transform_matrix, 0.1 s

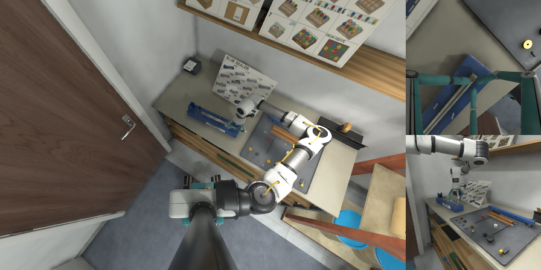R 489 -249 71, 0 0 -100, -93 36 0, 18, tips 0 -15 167, 13 7 168, -14 8 168. Base. Camera 45 -11 1102, 36 0 -93, -3 -100 0
matrix: -0.359 -0.933 0.001 0.489 -0.933 0.359 -0.002 -0.249 0.002 -0.002 -1.000 0.071; gripper: 0.018; thumb: 0.000 -0.015 0.167; index: 0.013 0.007 0.168; middle: -0.014 0.008 0.168
base: 0.000 0.000 0.000

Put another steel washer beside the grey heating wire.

matrix: -0.351 -0.936 0.000 0.489 -0.936 0.351 -0.001 -0.258 0.001 -0.001 -1.000 0.075; gripper: 0.019; thumb: 0.000 -0.016 0.167; index: 0.014 0.008 0.168; middle: -0.015 0.008 0.168
